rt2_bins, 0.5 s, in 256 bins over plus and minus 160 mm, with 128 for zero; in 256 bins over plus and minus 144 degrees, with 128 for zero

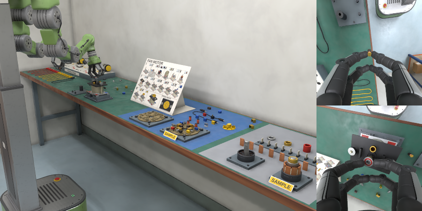R 492 88 139, 9 -24 -97, -25 93 -26, 16, tips 18 -16 131, 18 15 130, -18 6 126, -18 -6 126. L 371 461 175, 0 -1 -100, -99 14 0, 4, tips 19 10 146, 18 -10 146, -18 -4 145, -18 6 145. Base. Camera -548 -1906 641, 58 75 -30, 79 -62 -2

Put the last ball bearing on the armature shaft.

0 127 129 127 128 128 128 253 128 128 128 127 128 128 128 128 128 128 128 128 128 128 128 128 128 128 255 128 128 128 128 128 128 128 128 128 128 128 128 128 128 128
